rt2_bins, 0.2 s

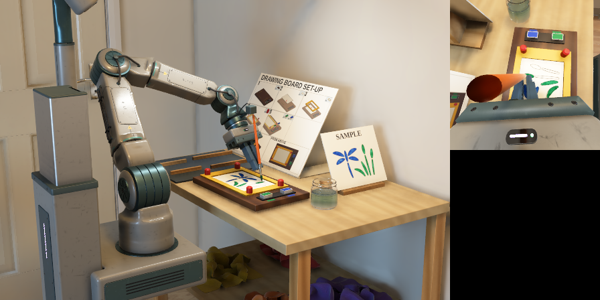R 447 57 69, 14 -57 -81, -97 -24 1, 6. Base. Camera -645 -1563 631, 50 83 -25, 85 -52 -1

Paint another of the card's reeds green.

0 120 128 128 128 128 128 255 128 128 128
